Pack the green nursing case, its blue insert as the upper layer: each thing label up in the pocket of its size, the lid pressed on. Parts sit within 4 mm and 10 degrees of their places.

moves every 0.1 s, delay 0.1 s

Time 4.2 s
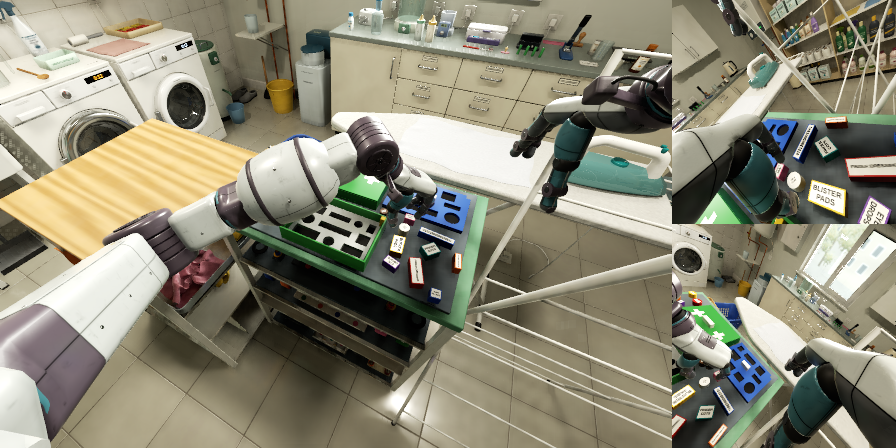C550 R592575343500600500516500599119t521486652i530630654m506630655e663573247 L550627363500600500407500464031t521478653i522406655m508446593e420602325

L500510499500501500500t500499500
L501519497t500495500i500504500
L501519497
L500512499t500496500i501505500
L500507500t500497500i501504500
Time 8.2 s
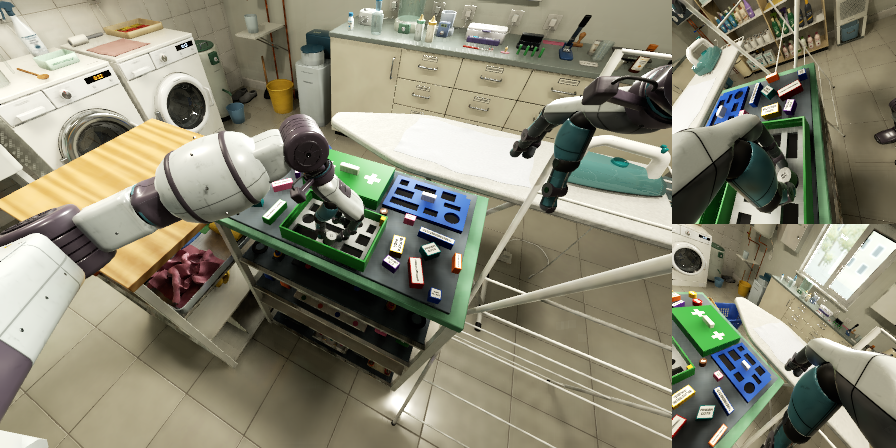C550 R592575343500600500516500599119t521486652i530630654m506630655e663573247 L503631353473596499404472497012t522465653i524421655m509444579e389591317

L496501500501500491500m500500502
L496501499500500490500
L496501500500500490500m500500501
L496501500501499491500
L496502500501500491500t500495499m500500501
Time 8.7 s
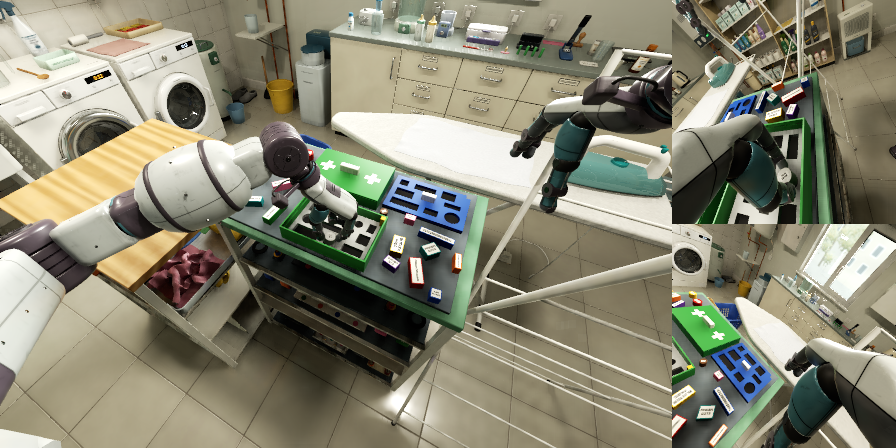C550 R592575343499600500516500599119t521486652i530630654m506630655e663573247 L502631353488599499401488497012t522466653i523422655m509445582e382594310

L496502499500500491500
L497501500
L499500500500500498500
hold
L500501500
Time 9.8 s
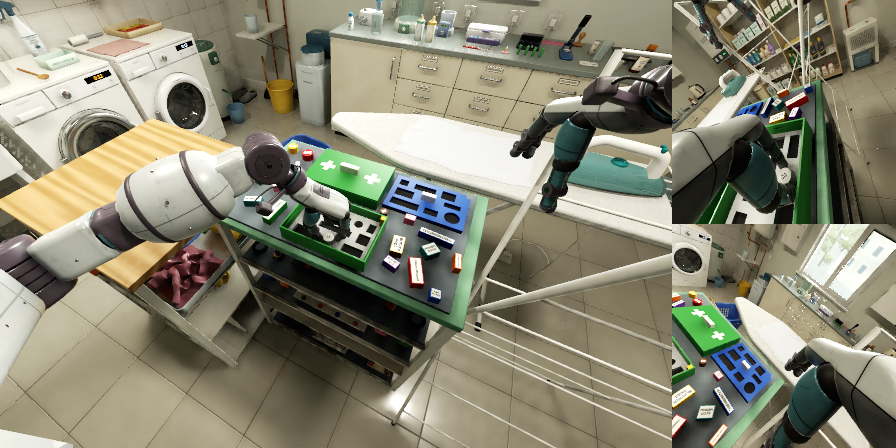C550 R592575343500600500516500599119t521486652i530630654m506630655e663573247 L501632353500600500400500496014t521467653i523420655m509445582e376595304

L500499500t500503500i499497500
L500497500t501506500i499491500m500500502
L500494500t501509500i499489499
L501490500t500506500i499492499m500500503
L504486502t500502500m500500507e502493507
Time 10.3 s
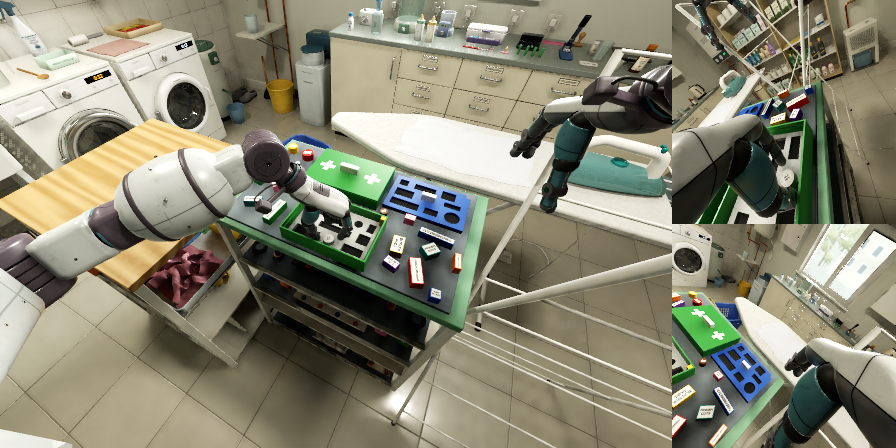C550 R592575343500600500516500599119t521486652i530630654m506630655e663573247 L501630353500600500400500496026t522474653i522411655m509445584e376595304

L511483508500499500500
L520482514i500501500m500501506
L534488521500498500500i500501500m500500502
L544496529500497500500m500500502
L551500533500497500500
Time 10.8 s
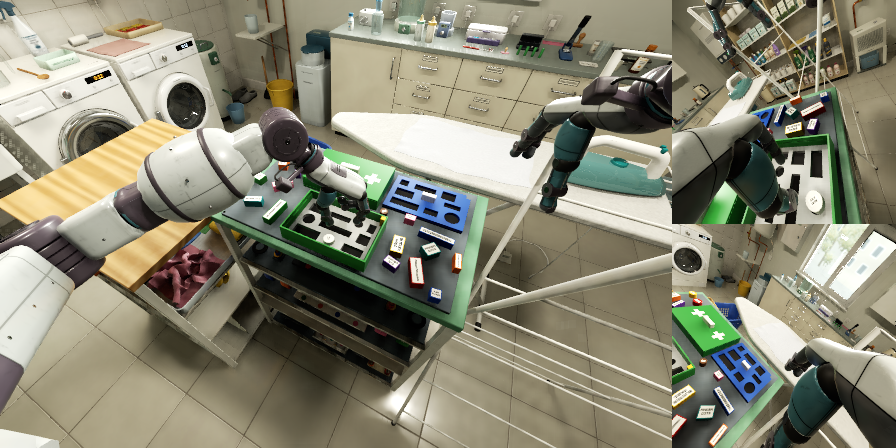C550 R592575343500600500516500599119t521486652i530630654m506630655e663573247 L513623360500600499400500494027t522475653i522409654m509446592e385594313

L553500535501497500500
L547499530501497500500
L537499523501497500500
L523500515
L512501509
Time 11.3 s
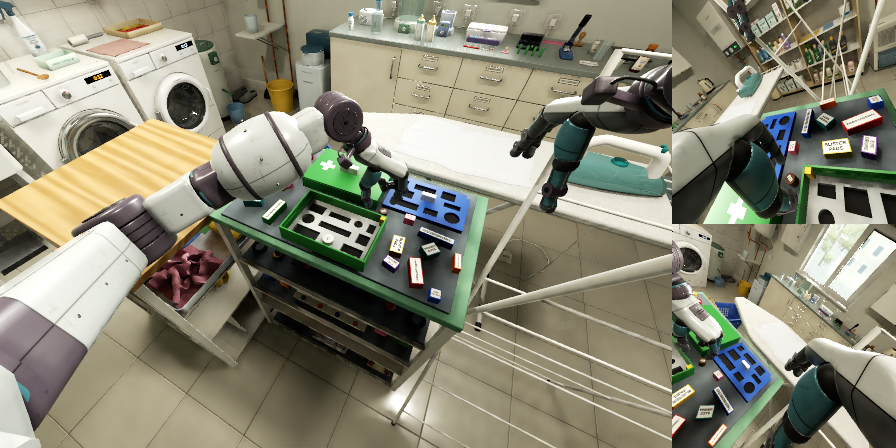C550 R592575343500600500516500599119t521486652i530630654m506630655e663573247 L536622375499600498401499489027t522475653i522409654m509445593e412595326

L505504504
L501508501
L500510500e497501498
L500509500
hold
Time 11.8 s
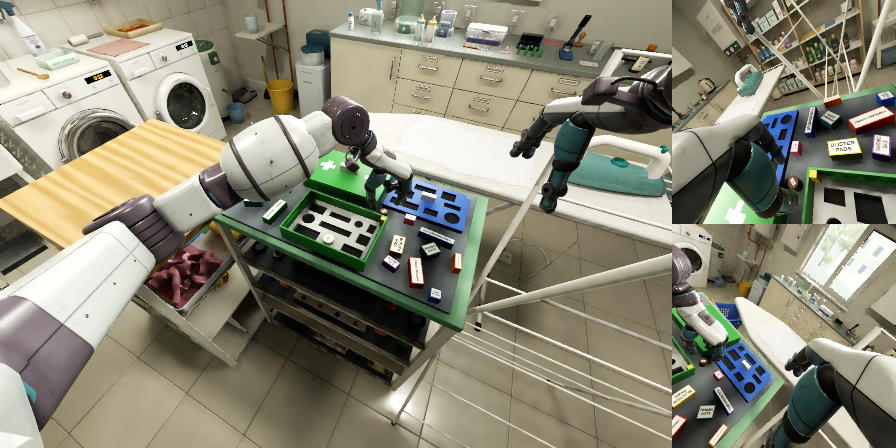C550 R592575343500600500516500599119t521486652i530630654m506630655e663573247 L539626377499600499401499489027t522475653i522409654m509445593e415596327

L500502500500499500500
hold
hold
L500507500t500498500i500501500
L500514500t500494500i501504500
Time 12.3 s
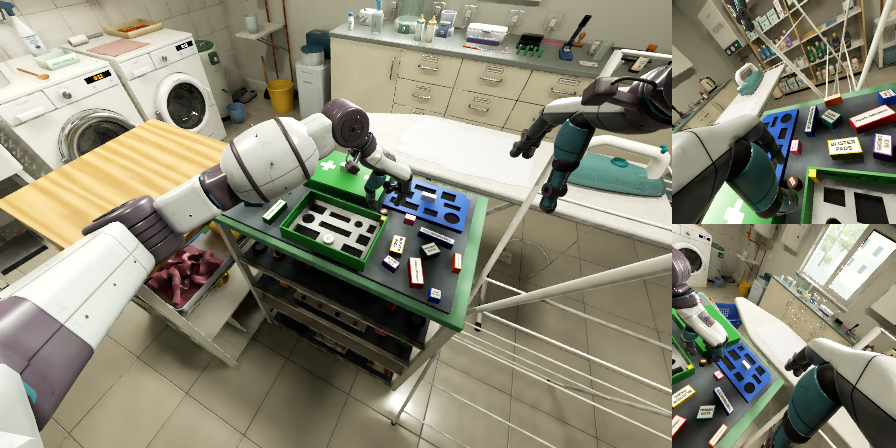C550 R592575343500600500516500599119t521486652i530630654m506630655e663573247 L539627377500600500401499488027t522475653i522409654m509445593e415596327

L500515500
L500512500t499495500i500504501
L500509499t500495500i500504501
L500507499t500495500i500505500
L500504500t500495500i501507500
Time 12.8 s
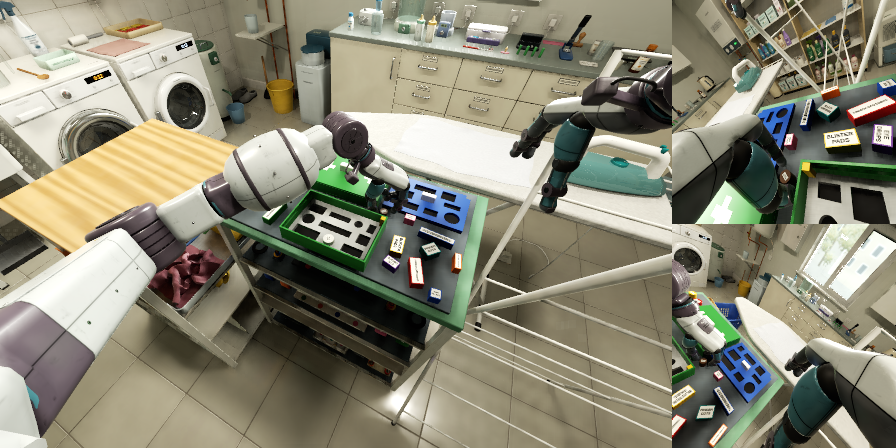C550 R592575343500600500516500599119t521486652i530630654m506630655e663573247 L539634377500600499401499488015t522466654i523416655m509445593e415599325

L500503501t500496500i501507500
Lt500495500i501506500
Lt500495500i501507500
Lt500499499i500503499
L499499499t500496498i501506498m500500499
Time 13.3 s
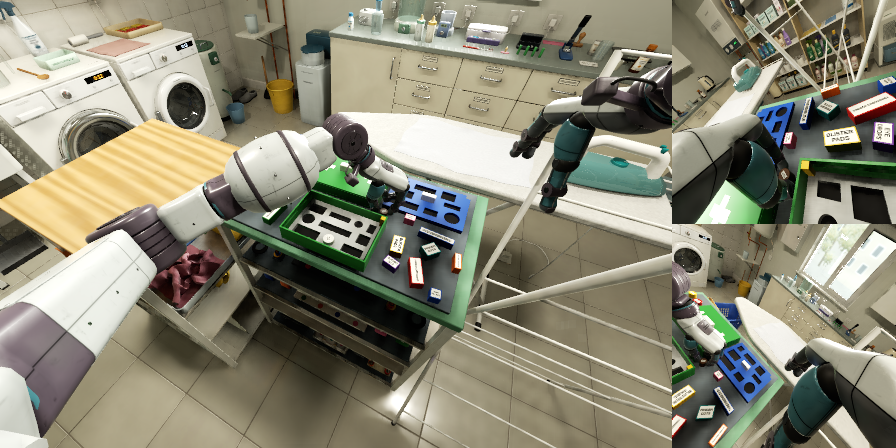C550 R592575343500600500516500599119t521486652i530630654m506630655e663573247 L539635377500600499401499488007t522462654i524423656m509445593e415599325

L499492500t500491497i501509497m500501496
L500483500t501488497i502510497
L499473499m500500496
L496469497500501499500m500500496
L487471494500502495500i501510497m500500496
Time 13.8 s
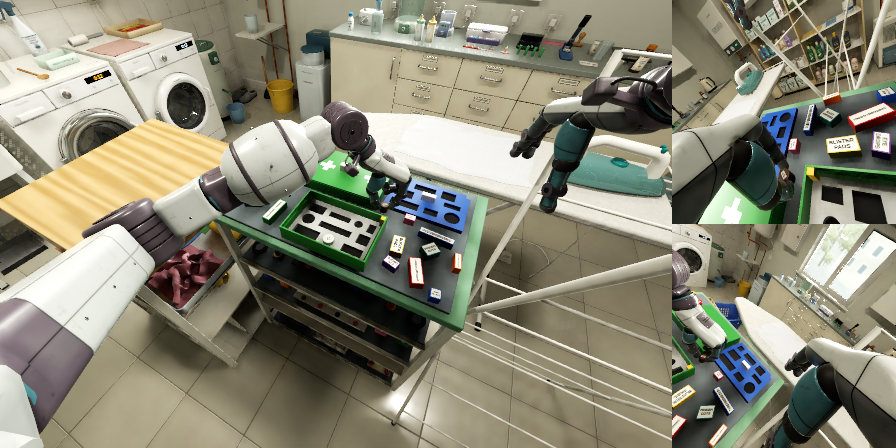C550 R592575343499600500516500599119t521486652i530630654m506630655e663573247 L538626376500600500401500488005t521461653i524424655m509446588e414597326

L477480489500503491500m500500496
L467492483501504487500
L461502480501504485500m500500496
L466513482500503487500
L476519487500503490500t502490497m500500496e469513470
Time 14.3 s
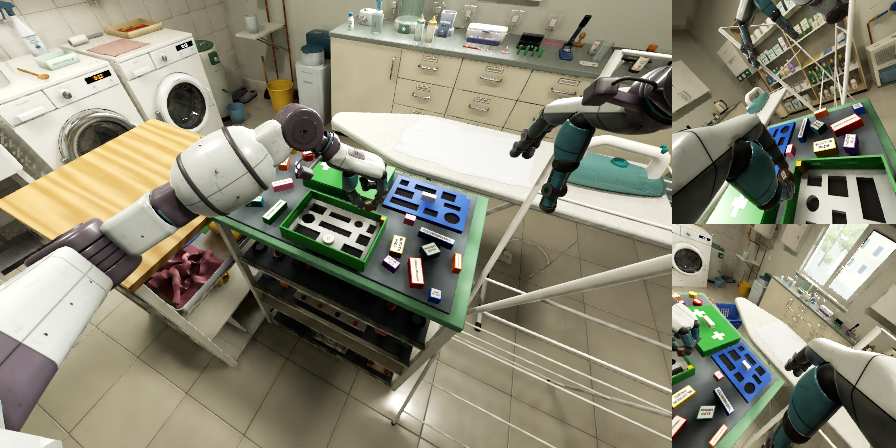C550 R592575343499600500516500599119t521486652i530630654m506630655e663573247 L524620369520598501402520494006t521461653i524424655m509446582e397600316

L487520493
L495516498500501498500m500499498
L499509500
hold
hold
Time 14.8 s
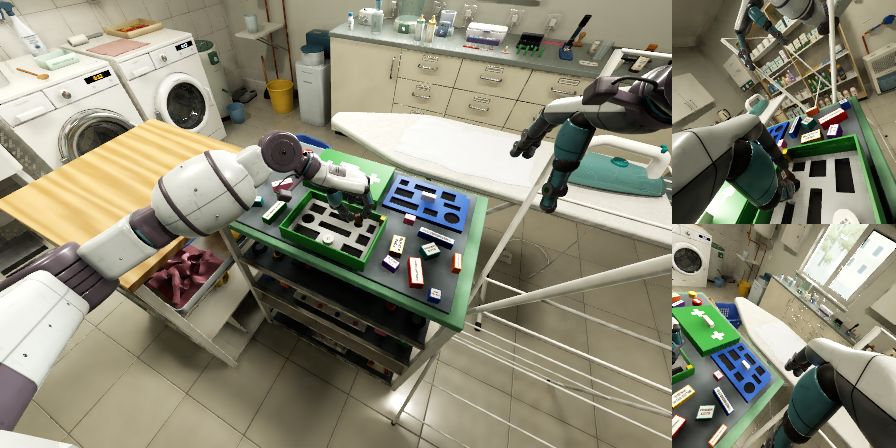C550 R592575343499600500516500599119t521486652i530630654m506630655e663573247 L519627366527596501404527497006t521461653i524424655m509445579e388604307

L500500500
L501501500t502491498i501509497m500499500
L501505500t502493499i501508498
L500510500t502494499i501507498
L499509500i501506499
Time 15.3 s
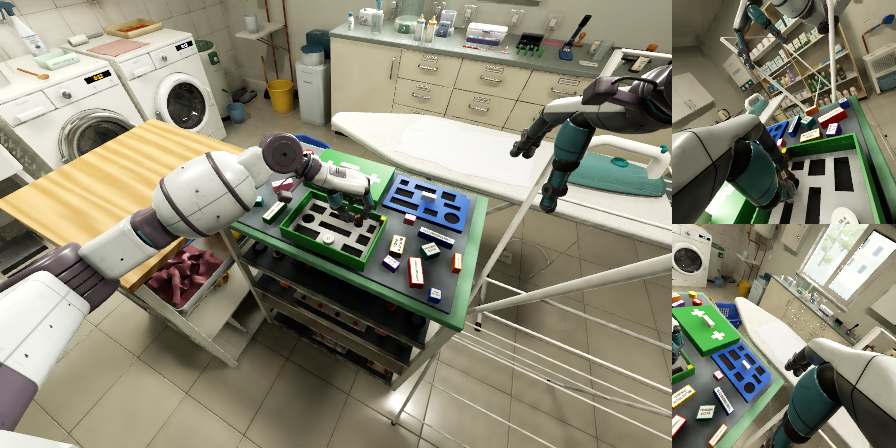C550 R592575343500600500516500599119t521486652i530630654m506630655e663573247 L519629366527596501404527497007t522462653i524424655m509444579e388605306

L499506500t501494499
L499503500t501495499i501505499m500501501
Lm500501502
L500501500500500504500
L502501500499500508500m500500502
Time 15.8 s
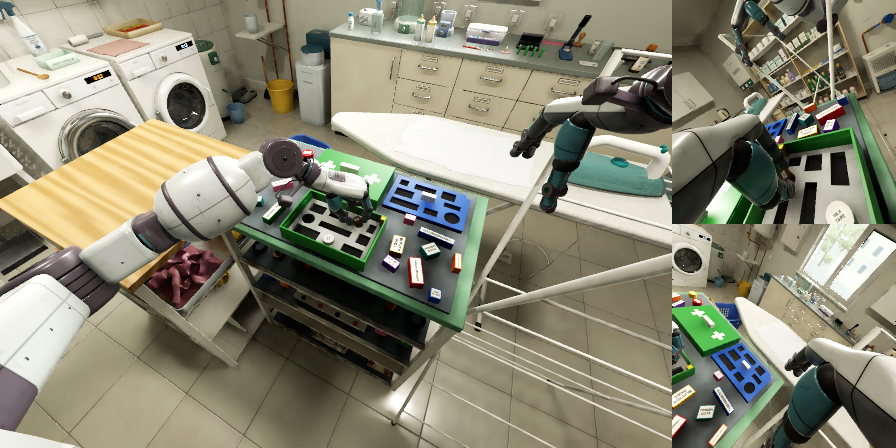C550 R592575343500600500516500599119t521486652i530630654m506630655e663573247 L519631366526596501404526496006t522461653i524423655m509445580e388606306

L504501500499500509500t501496499i500506498
L504501500500500509500
L504501500500500509500m500500501
L504501500499500509500i501505499
L504501500499500509500
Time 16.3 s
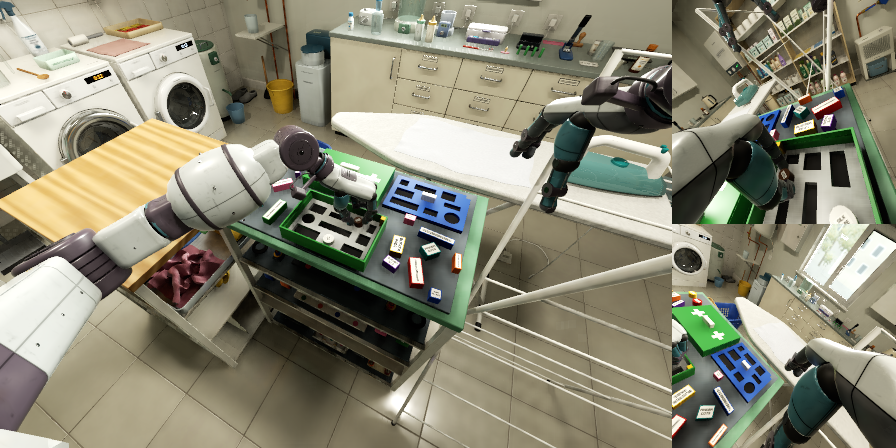C550 R592575343500600500516500599119t521486652i530630654m506630655e663573247 L520632366510600500401510496007t522462653i524424655m509445582e393602312

L504501500500500509500m500500501
L503500500500500506500
hold
hold
hold
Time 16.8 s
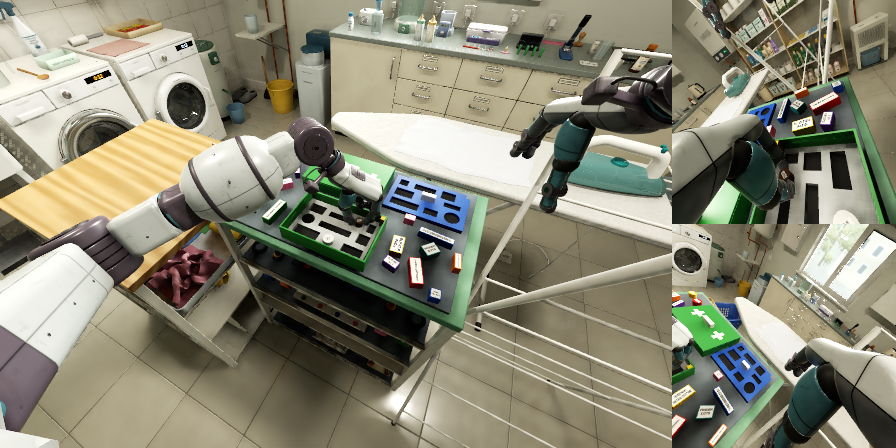C550 R592575343500600500516500599119t521486652i530630654m506630655e663573247 L521632366499600500400499496007t522462653i524424655m509445583e397599317

L500500500t500498499i500502499
L500501500t499500500i500501500
Lt500501500i500499500
hold
L500500500t501501500i500498500
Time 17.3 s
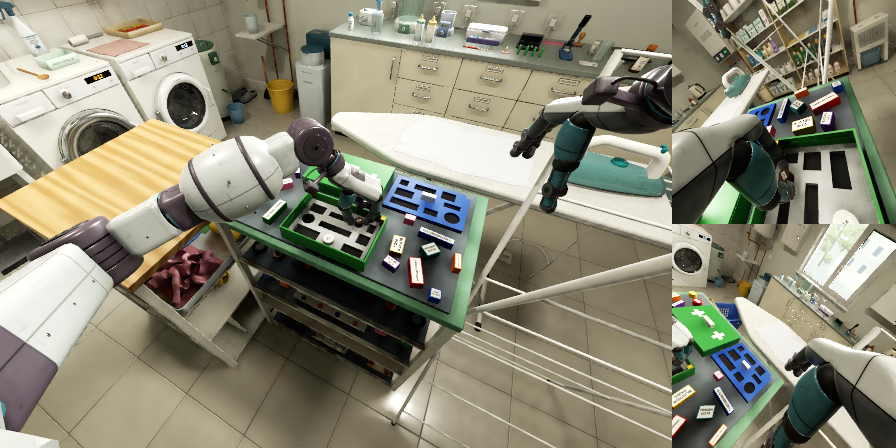C550 R592575343500600500516500599119t521486652i530630654m506630655e663573247 L521632366500600500400500496009t522463653i524423655m509445583e397599317

L500499500i500498500
L500497500t500505500i499494500
L500494500t500508500i499491500m500501504
L500489500t499510500i498490500m500501506
L501485500t500509500i499491500m500500506
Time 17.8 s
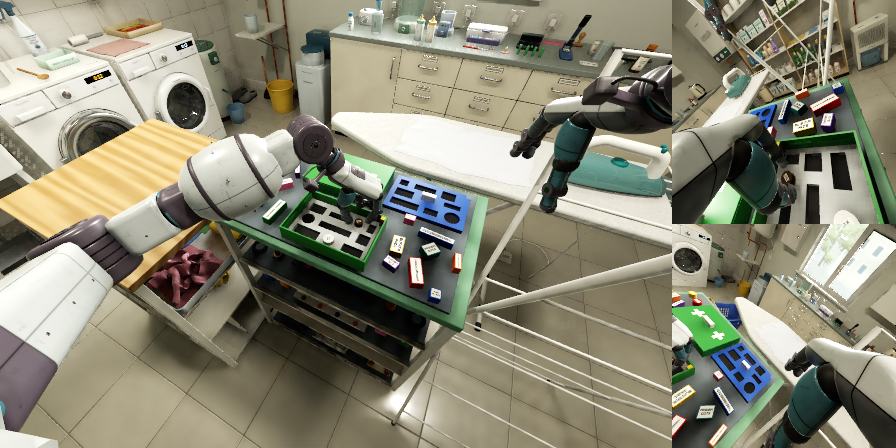C550 R592575343500600500516500599119t521486652i530630654m506630655e663573247 L521630366500600500400500496019t522470653i523415655m509446585e397599317

L504480501500501500500t500505500m500500506
L509477502500504500500m500500503
L521483503500508500500m500500503
L533493505500512500500e534493520
L547499507500517500500
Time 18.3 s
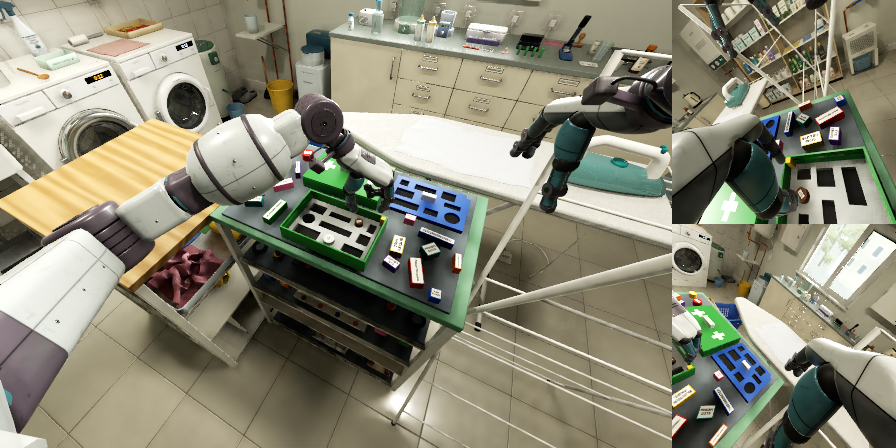C550 R592575343500600500516500599119t521486652i530630654m506630655e663573247 L530621368500600500400500508029t522476653i522408655m509446593e407594325

L555501509500520500500
L553508507500519501500
L544512506500516500500
L530513504500511500500
L517511502501506500500
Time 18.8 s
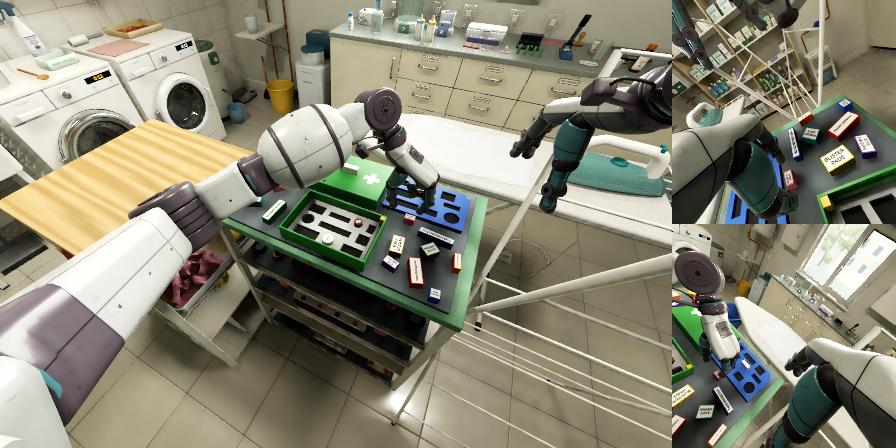C550 R592576343500600500516500599119t521486652i530630654m506630655e662573247 L553624371499600499407500537029t522476653i522408655m509446593e432593333

L507506501
L502502500500501499500
L500500500
L500500500500500500500
L500502500t500498500i500503500
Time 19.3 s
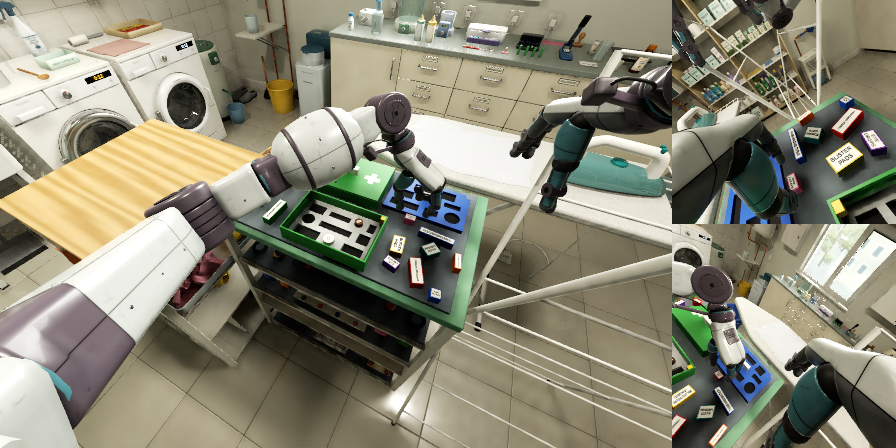C550 R592576343500600500516500599119t521486652i530630654m506630655e663573247 L556627371500600499409500541029t522476653i522408655m509446593e438593333

L500510500500499500500t499494500i500506500
L499518500500498500500i500507500
L499518500500498500500t500495500i501507500
L499513501t500496500i501507500
L500507500501499500500t500496500i501507500
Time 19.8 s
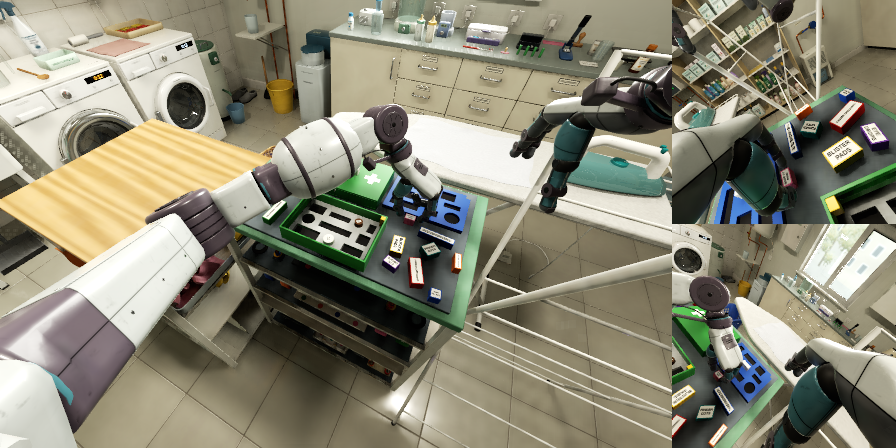C550 R592575343500600500516500599119t521486652i530630654m506630655e663573247 L556633371500600499408500539019t521470653i523416655m509446593e438596332

L500504500t500496500i501506500
L500501500t500495500i501506500
Lt500499499i500503499
Lt501495499i501506498m500500498
L500499500t501491498i501510497m500501496
L500492500t501489497i501510497
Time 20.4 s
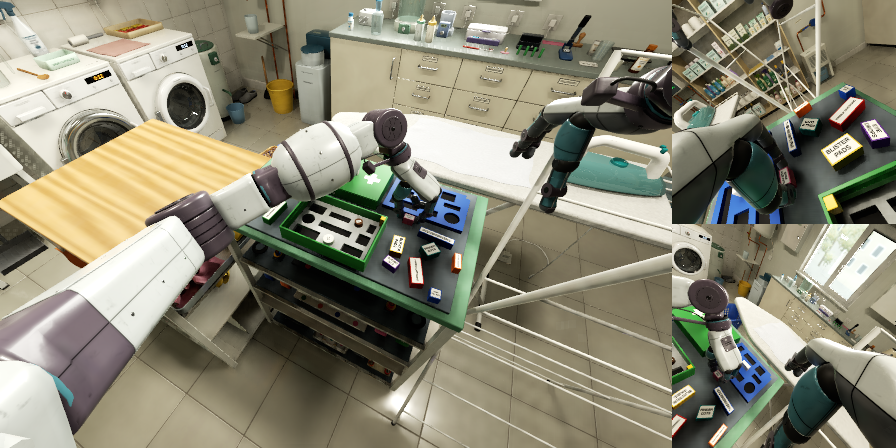C550 R592576343500600500516500599119t521486652i530630654m506630655e663573247 L556635371500600500408500538013t521467653i524422655m509446593e438597331

L499484500500499500500t501488497i501511497m500500496e496491505
L496475498500494499500m500500496
L492470497500489497500t501489498m500500496
L486475496501481495500i502511497m500500496
L481485494501474494500
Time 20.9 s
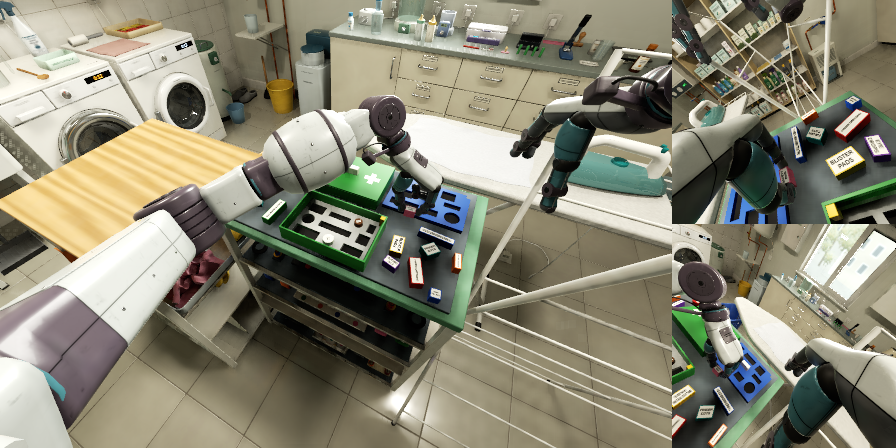C550 R592575343499600500516500599119t521486652i530630654m506630655e663573247 L554624370501600500405501530011t521466653i523423655m509446586e432594332

L477493492500468493500m500500496
L474498491499463491500
L473501490498462490500m500499497
L473501490497462489500
L473501491496461489500
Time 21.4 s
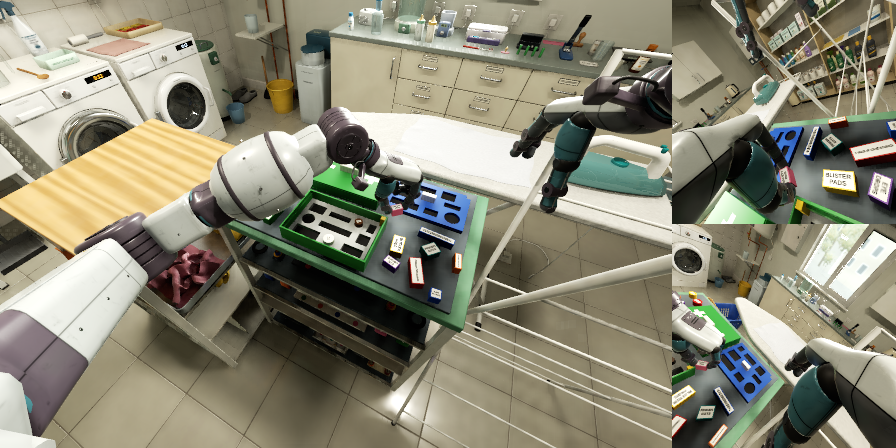C550 R592575343499600500516500599119t521486652i530630654m506630655e663573247 L543620367514599504406514469011t521466653i524423655m509446581e409603320

L474502491495462489500m500499498
L476502491495466490500
L479504493495470492500
L484510495495477494500
L489515496496484496500
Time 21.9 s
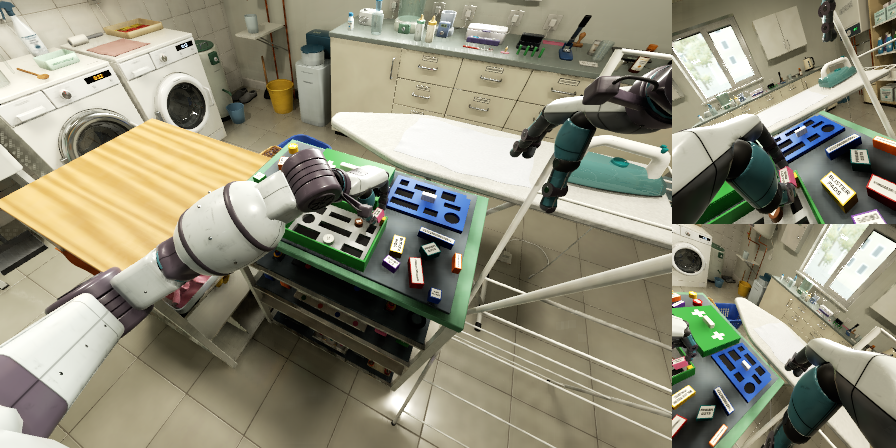C550 R592575343499600500516500599119t521486652i530630654m506630655e663573247 L530620363530595508450523417012t521466653i524423655m509444578e399619301

L494516498498491499500
L498514499499496500500
hold
L500503500
L500500500501500501500
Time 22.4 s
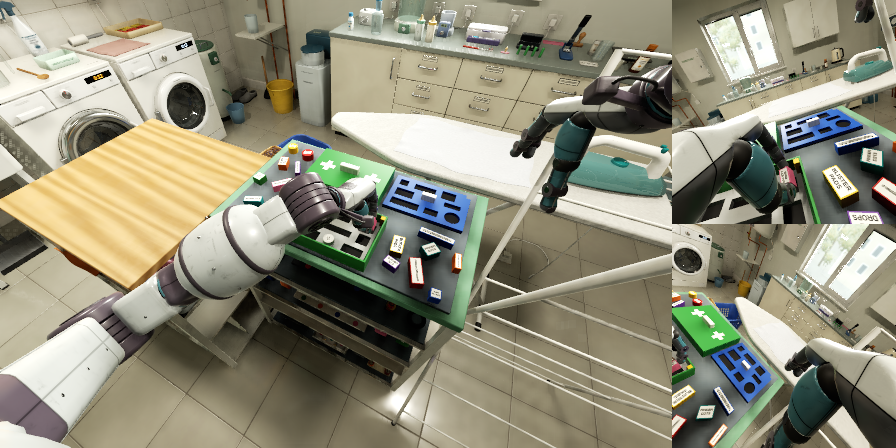C550 R592575343499600500516500599119t521486652i530630654m506630655e663573247 L526626361533594509465521409012t521466653i524423655m509444578e399626293

hold
hold
L501502502
L501503503499499500500t502492498i501509498
L501505502t502493498i501508498
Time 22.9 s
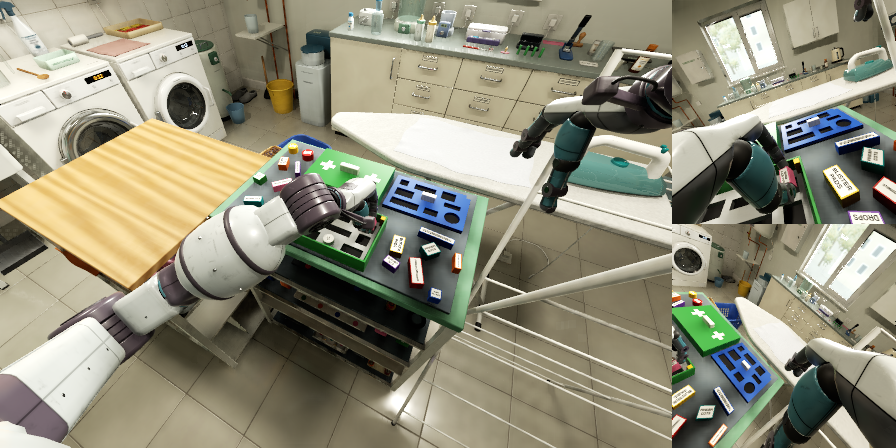C550 R592575343500600500516500599119t521486652i530630654m506630655e663573247 L527627362532594510465522409012t521466653i524423655m509444578e400626293

L501507501t501494499i500507498m500500501
L500507500
L499505500t500494499i501506498m500500502
L498503500i501505499
L499502500501500501500m500500502
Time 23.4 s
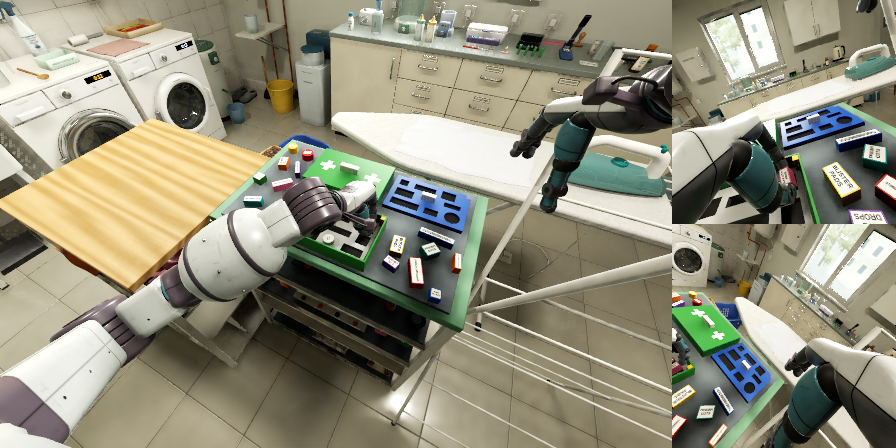C550 R592575343500600500516500599119t521486652i530630654m506630655e663573247 L527630362532594510466521408013t522467653i523423655m509444579e400627292

L501501499504500506500t501494499
L505501498506500512500
L507500497507500515500
L506500497507500514500t500495499m500501501e515494517
L504500497504500509500
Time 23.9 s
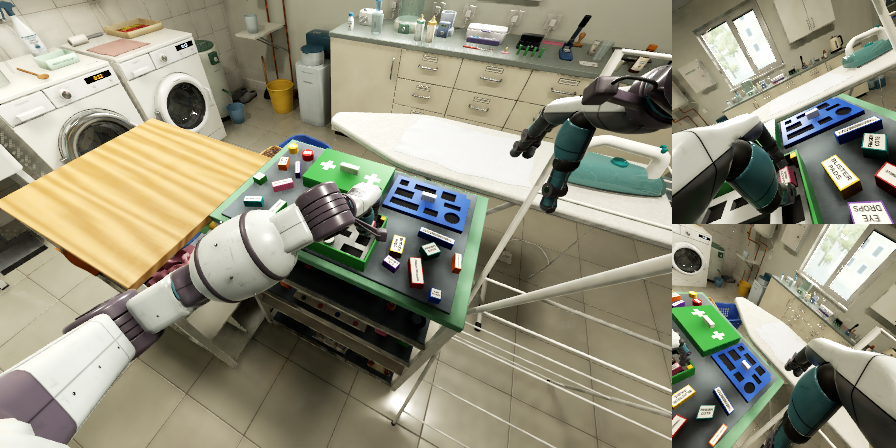C550 R592575343500600500516500599119t521486652i530630654m506630655e663573247 L527631362518597517462523410013t522466653i524422655m509444581e404626296

L501499498
Lm500500501
hold
hold
L500501500t500496499i500504499
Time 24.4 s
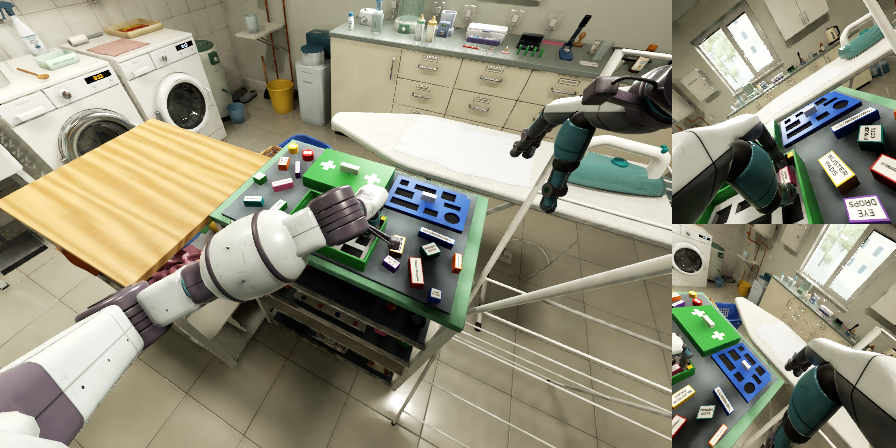C550 R592575343500600500516500599119t521486652i530630654m506630655e663573247 L528630361511597521461523411012t522466653i524422655m509445582e407625299

Lt500499500i500501500
Lt500501500i500499500
hold
L500500499t500501500i500499500
L500499499t500501500
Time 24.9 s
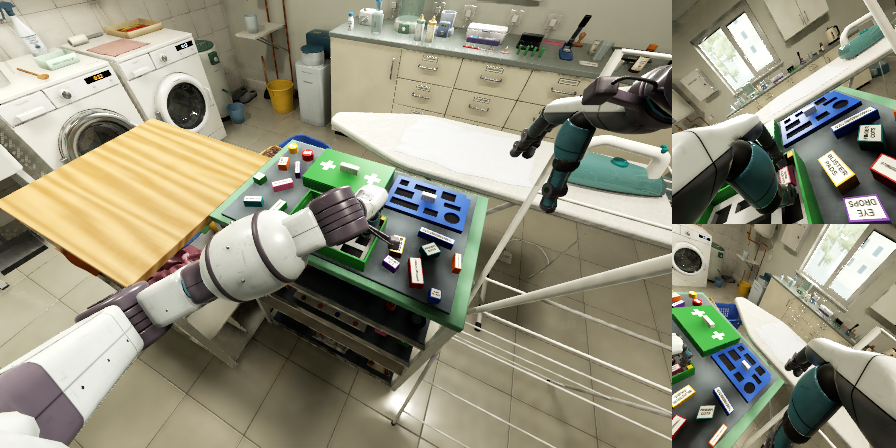C550 R592575343500600500516500599119t521486652i530630654m506630655e663573247 L528631361511597521461523411014t521468653i523421655m509445583e407625299

L500497499t500503500i499497500
L499495499t500504500i499496500
L499491498i499496500m500500502
L499488497t501500500i500497499m500500503
L499487497t500498500
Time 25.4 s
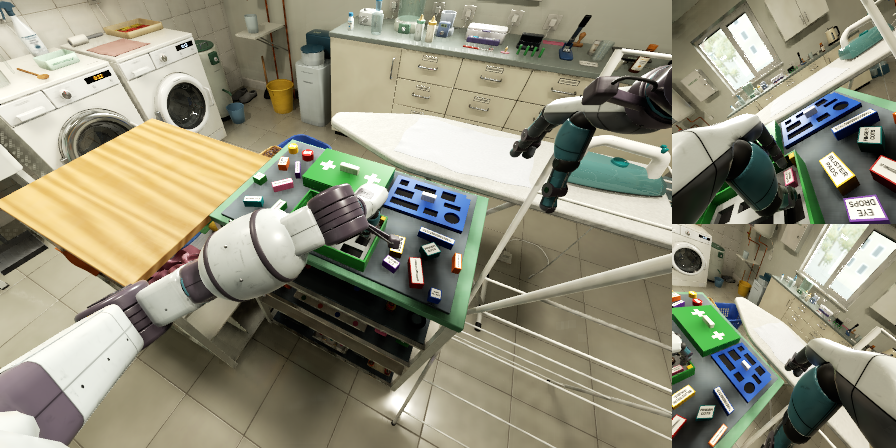C550 R592575343500600500516500599119t521486652i530630654m506630655e663573247 L528627360511597521461524411020t521471653i523416655m509445584e407624300

L499490498m500500503
L499494499t500498500
Lm499500507
Lm499501505
Lm500500504
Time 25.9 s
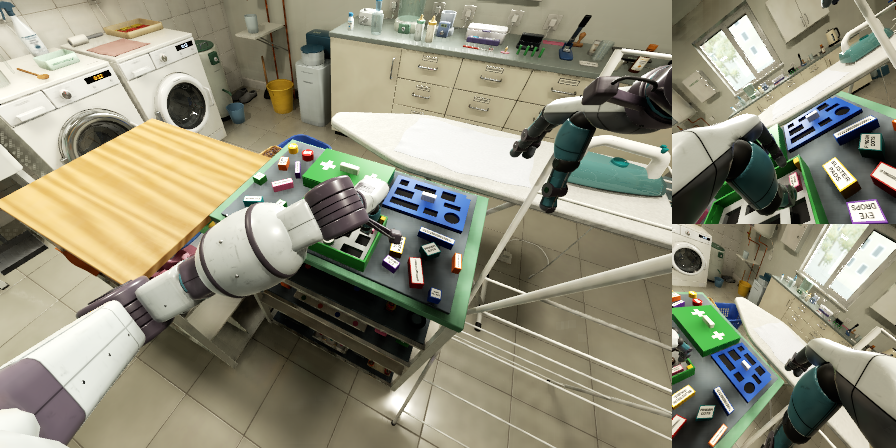C550 R592575343500600500516500599119t521486652i530630654m506630655e663573247 L527624360511597521461523411018t522469653i523415655m509446590e407624301

L500499501t500502500i500498500
L497496505t500506500i499495500
L493492511t500509500i499492500
L486491522498500501500t500510500i499491500
L480492532e487483511
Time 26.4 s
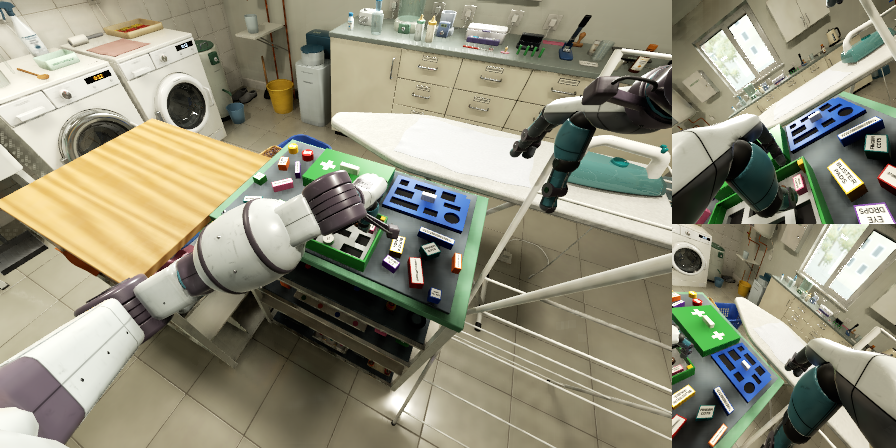C550 R592575343500600500516500599119t521486652i530630654m506630655e663573247 L525622363510597521460523411028t521476653i522408655m509446593e406621303

L473495544497500501500e482480510
L467498552496500502500e483479509
L464499557496500502500e484479509
L464500558497500501500e487480510
L463500558497500501500
